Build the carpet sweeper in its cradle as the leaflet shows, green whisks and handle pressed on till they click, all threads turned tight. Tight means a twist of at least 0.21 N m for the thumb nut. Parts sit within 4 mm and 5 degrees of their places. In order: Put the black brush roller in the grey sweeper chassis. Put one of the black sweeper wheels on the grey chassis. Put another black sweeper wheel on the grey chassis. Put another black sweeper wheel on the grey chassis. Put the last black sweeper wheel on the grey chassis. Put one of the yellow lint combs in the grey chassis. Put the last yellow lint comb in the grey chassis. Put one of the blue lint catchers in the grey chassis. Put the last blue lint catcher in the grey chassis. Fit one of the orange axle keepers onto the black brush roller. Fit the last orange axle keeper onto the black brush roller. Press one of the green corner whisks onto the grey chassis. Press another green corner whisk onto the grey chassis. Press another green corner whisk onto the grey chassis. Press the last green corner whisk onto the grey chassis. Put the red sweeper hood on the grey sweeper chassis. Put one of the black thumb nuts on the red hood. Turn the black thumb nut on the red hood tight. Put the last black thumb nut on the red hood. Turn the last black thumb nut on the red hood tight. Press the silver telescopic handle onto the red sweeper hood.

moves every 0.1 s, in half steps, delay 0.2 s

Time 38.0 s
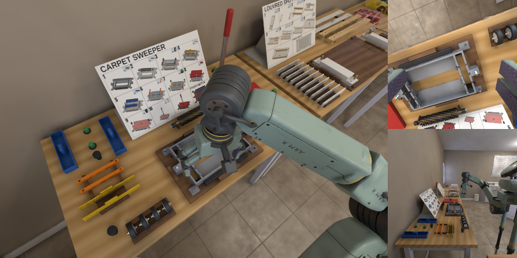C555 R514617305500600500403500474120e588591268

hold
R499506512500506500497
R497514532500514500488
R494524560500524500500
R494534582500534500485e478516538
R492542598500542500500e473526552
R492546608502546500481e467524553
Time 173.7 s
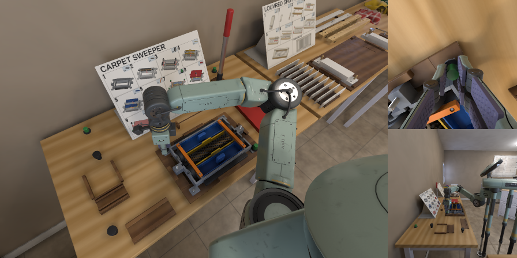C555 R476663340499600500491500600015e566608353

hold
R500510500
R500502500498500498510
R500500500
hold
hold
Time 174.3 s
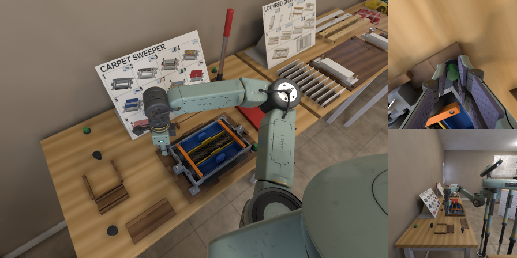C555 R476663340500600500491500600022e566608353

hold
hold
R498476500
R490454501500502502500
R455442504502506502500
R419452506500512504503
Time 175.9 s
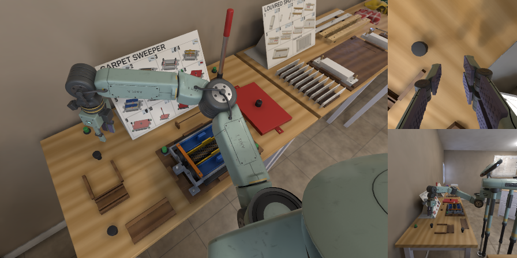C555 R418650352488599502526501596032e514607348

R404516557505520509500
R419524548505516509500
R448528535505510507500
R472530521504506502500
R489520511
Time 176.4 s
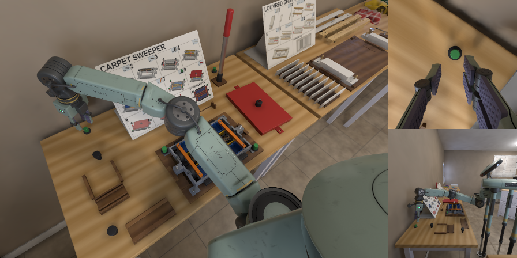C555 R396655364483598507541501591032e491613336

hold
hold
hold
R500518500
R500534502
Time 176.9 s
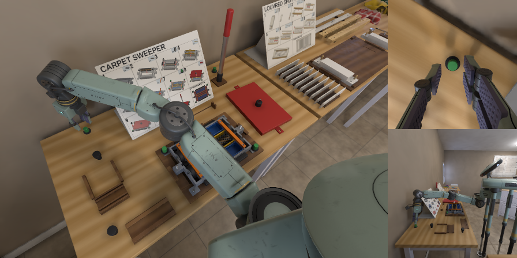C555 R394657365483598508542500591032e490615335

R500540502
R500534502
R500526500
R500518500
R498508498
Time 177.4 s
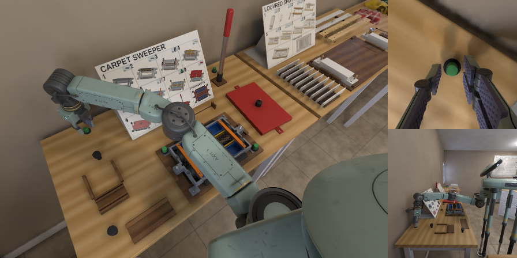C555 R394665366483598508542500591032e491618338

hold
R500500500
R500500500500500500468
hold
R500500500
hold
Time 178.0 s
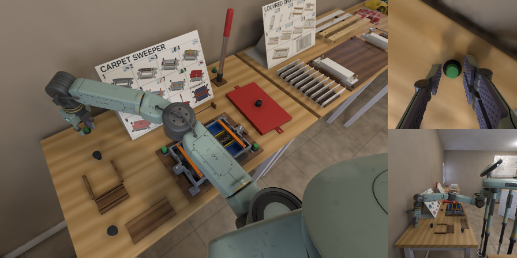C555 R394666365483598508542500591031e491619338

hold
hold
hold
hold
hold
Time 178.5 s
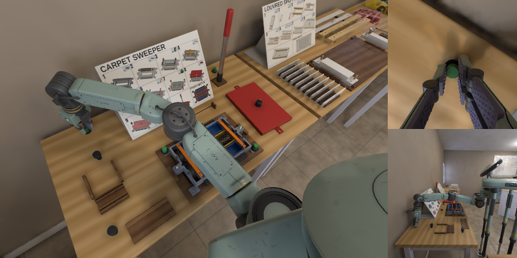C555 R394666365483598508542500591016e491619338

hold
hold
hold
R502478498
R509452495500494500500
R528428483500478500500
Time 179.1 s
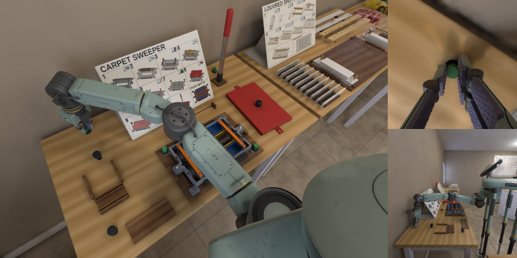C555 R394666365483598508542500591016e491618338

R551424471500462500500
R577436457500450500500
R594456447498442500500
R605480438498440498500
R609492436498440498500
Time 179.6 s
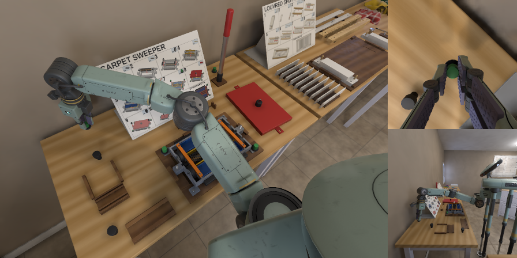C555 R406650358481598504515499599016e508609346

R609500436498440498500
R611500436496440498500
R609502436496442498500
R609502436498440498500
R609502436498440498500e575532517
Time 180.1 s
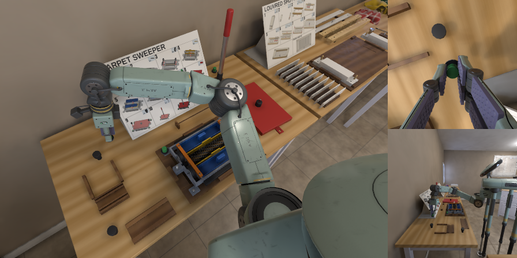C555 R433648343481598494464499593016e534610355

R611500436498440498500
R608502438498440498500
R609502436498440498500
R611500436498440498500e564516498
R611500436498440498500e569498491
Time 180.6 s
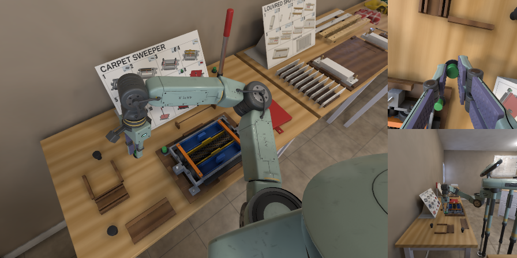C555 R461648326487598486422499562016e553618358

R607502438498442498500e570494487
R607504438498442498500e568496485
R602508442498444498500e560504486
R594514445500448498500e560496482
R573524457498462498500e550504485
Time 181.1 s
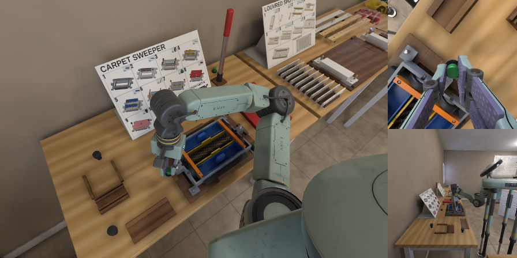C555 R489649311496598482401499516016e572618355

R553532469498476498500
R528534485498488498500
R511530493
R502518498
hold
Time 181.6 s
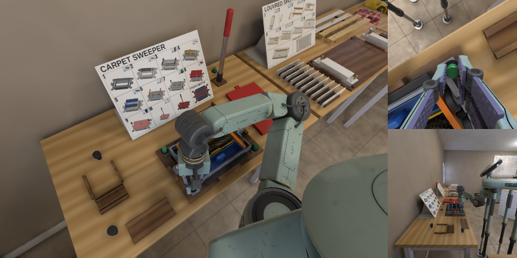C555 R503655302502598481400500491015e579621353

hold
hold
R500500500500500502500
R500502502500500504500
R502504502499500506500
R502508500
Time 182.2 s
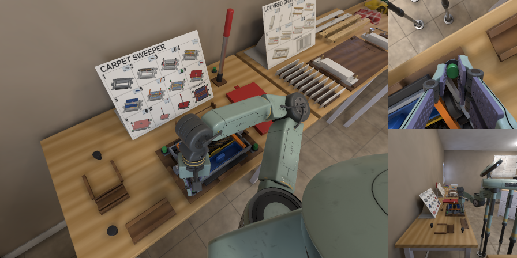C555 R503657302501598481400499491015e580622353

R500510500
R500512500
R500512500
R500512500
R500514500
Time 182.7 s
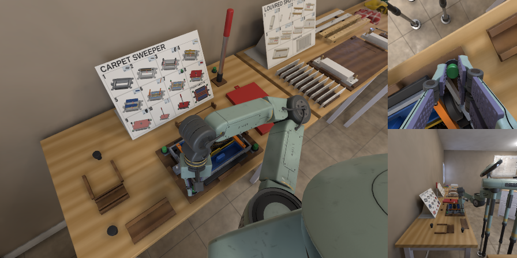C555 R503659303499598481400497491015e582625353

R500516500
R500516500
R500518500
R500522500
R500526500
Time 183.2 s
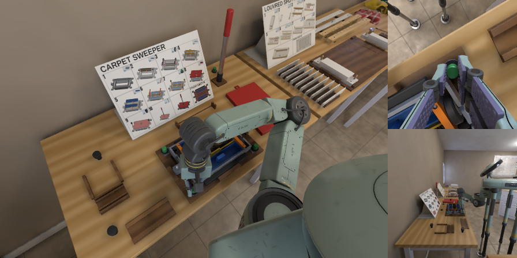C555 R503661303499598481400497491015e582626353

hold
R500520500
hold
hold
R500510500
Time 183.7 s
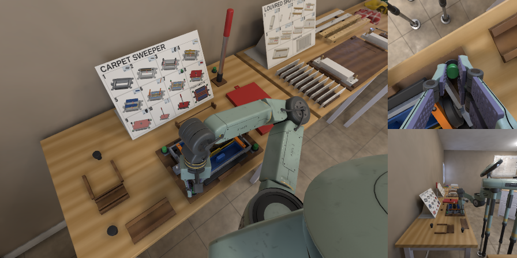C555 R503662303499598481400497491016e582626353

R500502500500500500510
R500500500500500500509
hold
hold
R500500500
hold
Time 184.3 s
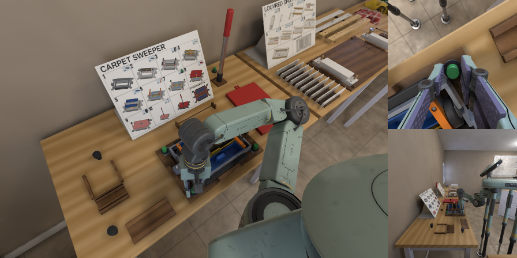C555 R503662303499598481400498491025e582626353

hold
R500484500
R500468500
R500452500
R500450500
R500458500
R500472500
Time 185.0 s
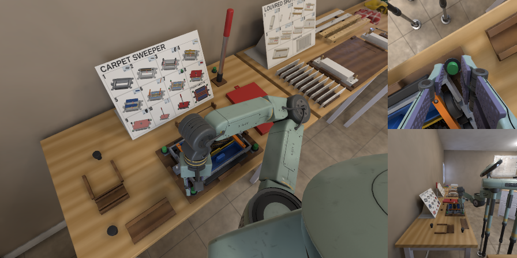C555 R503654303499598481400497491025e580622353

R500486500
hold
hold
hold
B501499500
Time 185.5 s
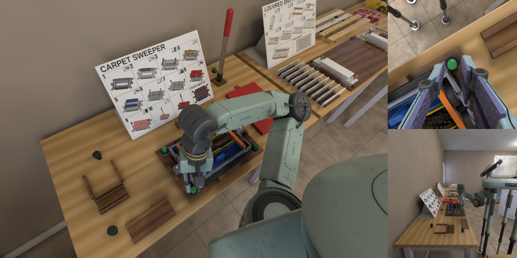C555 R503649303499598481400498491025e580619353

B504493500
B508485500
B513476500
B517469500
B520464500
B522461500
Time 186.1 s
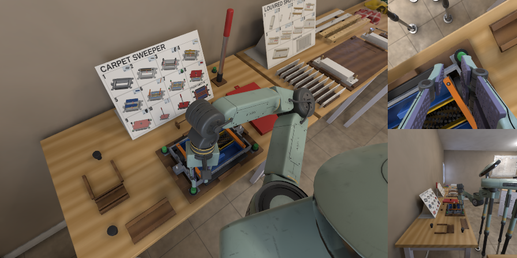C555 R510649309499598481400498491025e587619360

B523460500
B522461500
B521463500
B518467500
B515473500
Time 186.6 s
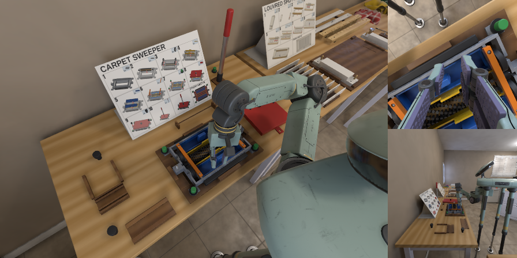C555 R527649326499598481400497491025e603620376

B510481500
B506489500
hold
hold
hold
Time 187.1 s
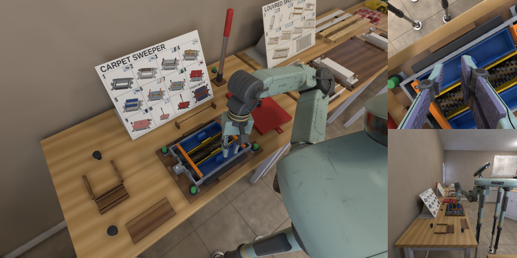C555 R535649333499598481400497491025e611620383

hold
hold
hold
R506500523500502500500e525494488
R511500549500504500500e549486475
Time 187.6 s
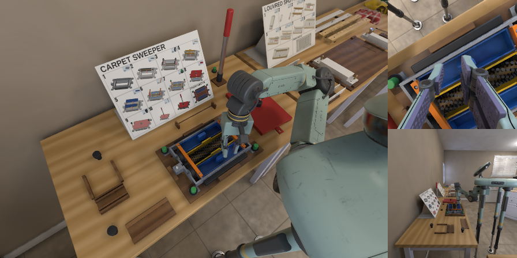C555 R534649332499598481400498491025e611620383

R520500582500516500500e579474453
R524500603498526500503e579488453
R527500617498534500500e573482449
R528500623500536500500e559482453
R530500625500538498500e542488466
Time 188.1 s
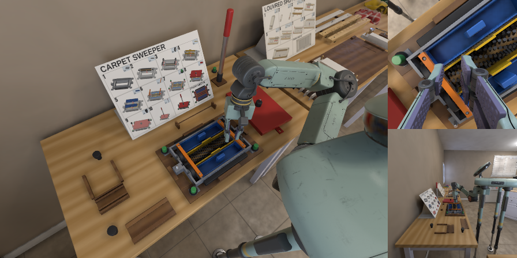C555 R539649353496598479400498507025e627616373

R528500621500538500504e524504482
R528500623500538500500e513506491
R528500623500536500500e506504497
R528500625500538500500
R526502623500538500500
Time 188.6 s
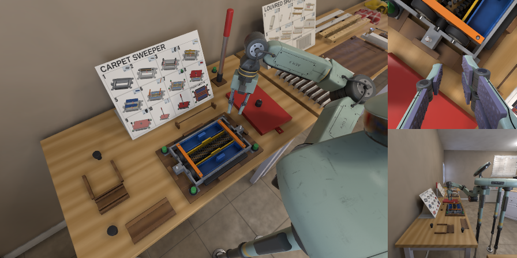C555 R547649385490597480408498540029e634616368

R526500625500538498500
R526500625500538498503
R528500625502538500500
R526500625502538500500
R526500623502536500500
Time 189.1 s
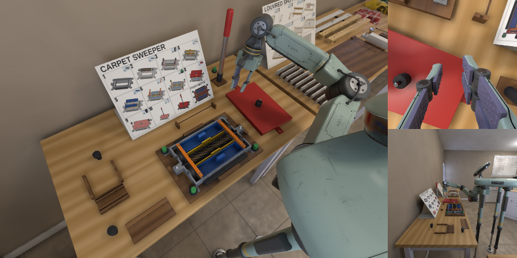C555 R554649417484597483427500568032e630616371

R524500623500536500500
R520500625500538500500
R510500626502538500500
R484502619502538500503
R454502606502536500500
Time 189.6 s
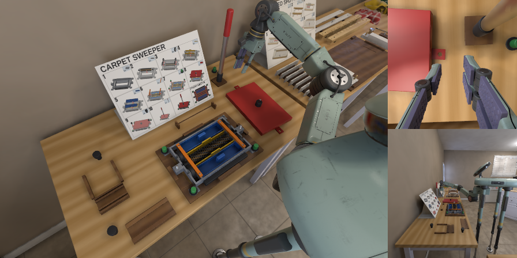C555 R560649449478597488452500588032e615615380

R415502570502536500500
R388504535502536500500
R388514511502532500500
R405526503502528500500
R438534500502518502500
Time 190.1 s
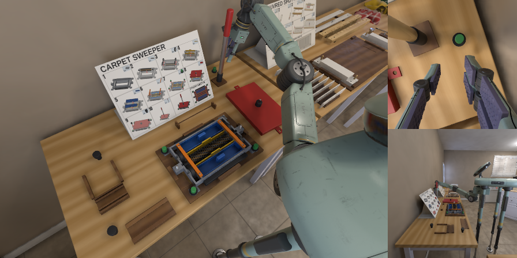C555 R541650464475597495482501598035e589615387

R464534499500510502500
R488522501
hold
hold
hold
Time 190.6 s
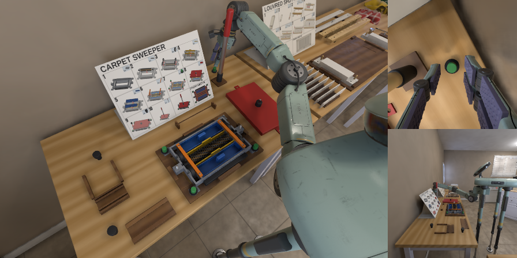C555 R532657465474597497491501600035e588618388

R502518498
R504534498
R504542498
R500534498
R500526500
R500518500
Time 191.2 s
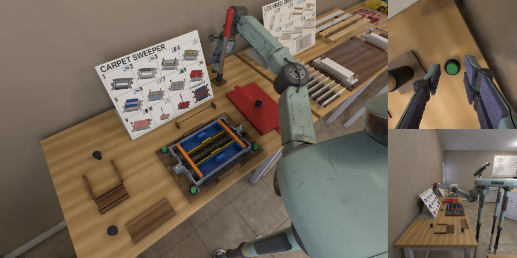C555 R533663464474597497491500600035e591622388

R500510500
R500502500
hold
R500498500502500500465
hold
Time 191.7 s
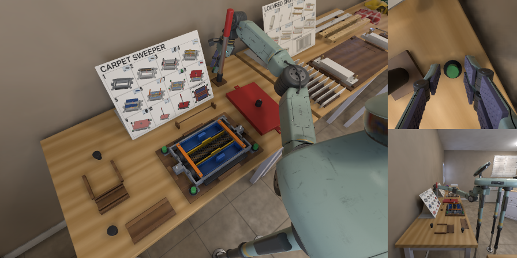C555 R533666464474597497491500600035e592623388

R500500500
hold
hold
hold
hold
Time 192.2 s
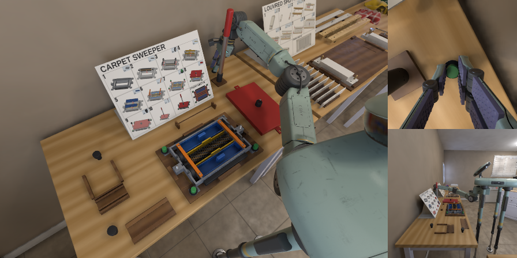C555 R532666464474597498490500600017e593623388

hold
hold
hold
R502478500
R506454501500498500500
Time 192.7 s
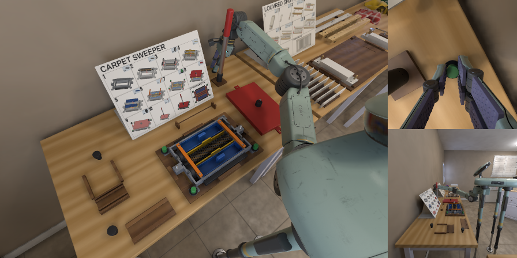C555 R532666464474597498491500600016e593623388

R522426500500488500500
R546418500498478500500
R578432502500472500500
R603458498500470500500
R605484474500468498500
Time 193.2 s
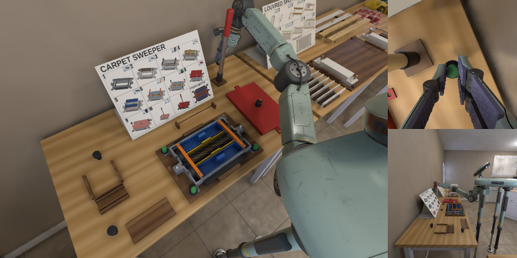C555 R541650465474596495478500598016e589616387

R584496444498468500500
R545500410498466500500
R509500388498466500500
R476500379498466500500e580498464
R463500380498468500500
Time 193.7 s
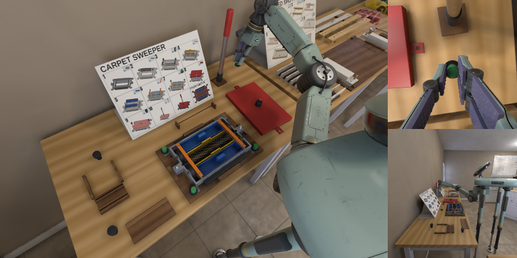C555 R558648448477597488451499587016e614615380

R457500381498468500500
R455500381498466500500
R455502383496466502500
R457502383496468502500
R457502381496468500500
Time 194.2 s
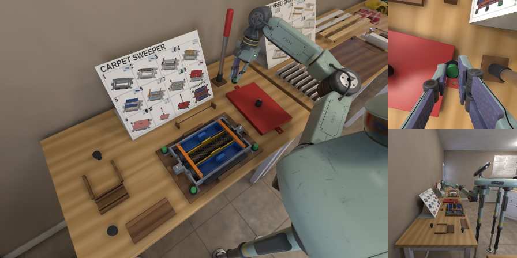C555 R549648419482597483428499569016e626615374

R457502383498468500500
R459508389498468500500
R462514398498472502500e496502504
R469524423498480502500
R479532446498488500500
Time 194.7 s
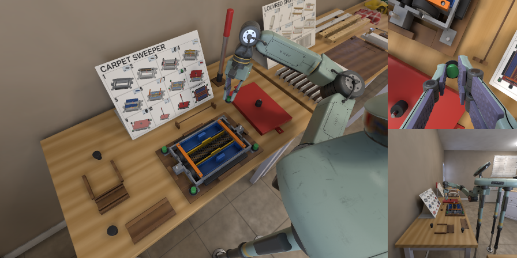C555 R539649390488597478412500547016e627616373

R487536471498494500500
R493528489
R498518496
hold
hold
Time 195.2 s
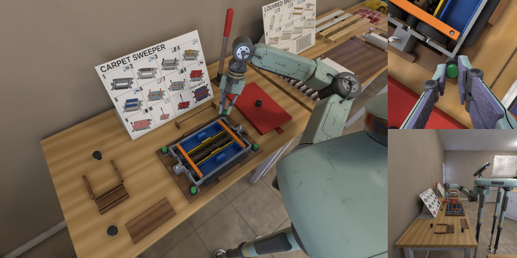C555 R536656383489597476409500542016e627619374

hold
R500500502
R500502502498500500500
R500504502
R500508500
R500510500
R500510500
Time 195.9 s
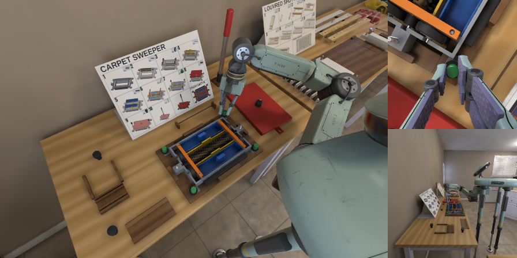C555 R536657383489596476409501542016e627620374

R500510500
R500514500
R500516500
R500516500
R500516500
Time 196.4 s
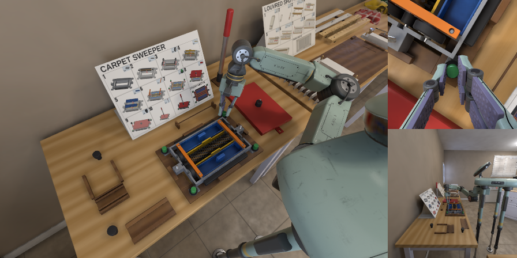C555 R536660383489596476409500542016e628621374

R500520500
R500522500
R500524500
R500520500
hold
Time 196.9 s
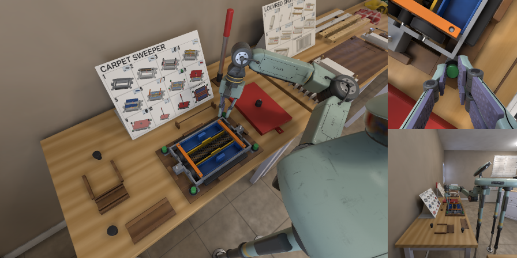C555 R536661383489596476409500542016e628622374

hold
R500512500
R500502500500500500510
R500500500500500500509
hold
hold
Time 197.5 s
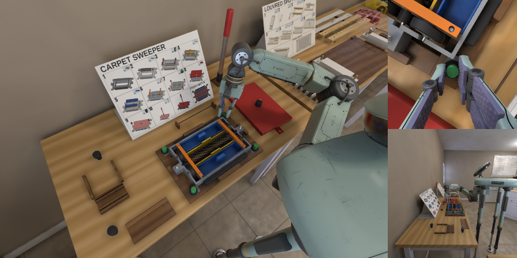C555 R536661383489596475409500542024e628622374

hold
hold
R500478500
R506454503500500498506
R529436513504496496500
R558434524510494497514e525458468
